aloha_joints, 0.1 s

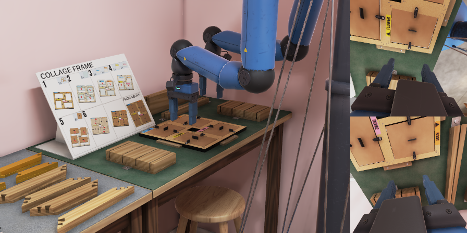R joints -3 6 94 0 -99 -86, 473 -191 108, 1 0 -100, 100 -1 1, 66. L joints -16 -7 108 1 -101 -75, 378 131 109, 0 -1 -100, -100 1 0, 66. Torso joints 809. Base. Camera -549 1426 614, 57 -77 -30, -81 -59 -1
[-0.271, -0.128, 1.887, 0.012, -1.758, -1.306, 0.70, -0.060, 0.097, 1.640, 0.003, -1.724, -1.506, 0.70, 0.809, 0.000, 0.000, 0.000]

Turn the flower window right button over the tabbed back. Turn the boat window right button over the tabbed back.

[-0.212, -0.135, 1.912, -0.002, -1.777, -1.367, 0.75, -0.036, 0.089, 1.668, 0.002, -1.747, -1.531, 0.74, 0.809, 0.000, 0.000, 0.000]
